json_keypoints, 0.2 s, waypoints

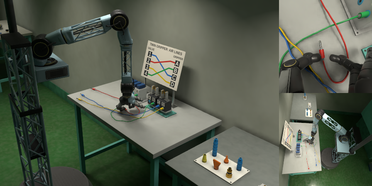R 611 -77 21, 25 45 -86, 95 -27 14, 23, tips 0 -24 158, 30 124 157, 0 22 160, -30 122 159. Base. Camera -448 -1943 1116, 48 77 -41, 85 -53 0
{"arm": {"points": [581.4, -131.1, 123.6, 590.8, -71.5, 17.6, 631.9, -82.9, 23.6], "thumb": [0.0, -24.5, 157.6], "index": [30.3, 124.4, 157.0], "middle": [0.0, 21.8, 159.8], "ring": [-30.3, 122.4, 159.1]}, "base": [0.0, 0.0, 0.000]}

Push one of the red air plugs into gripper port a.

{"arm": {"points": [580.9, -133.0, 123.5, 588.9, -73.2, 17.5, 630.0, -83.5, 23.4], "thumb": [0.0, -24.4, 157.6], "index": [30.3, 124.5, 156.9], "middle": [0.0, 21.7, 159.9], "ring": [-30.3, 125.1, 156.5]}}
